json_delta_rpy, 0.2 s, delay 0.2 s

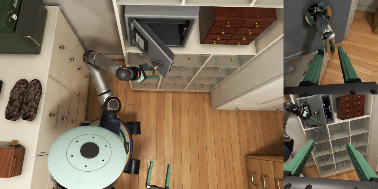R 324 -70 969, 16 98 -7, 95 -18 -26, 80. L 294 410 952, 70 28 -65, 38 -92 1, 34. Camera 232 30 1937, -1 25 -97, 100 3 0

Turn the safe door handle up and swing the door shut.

{"left": {"grip": 0.02}}
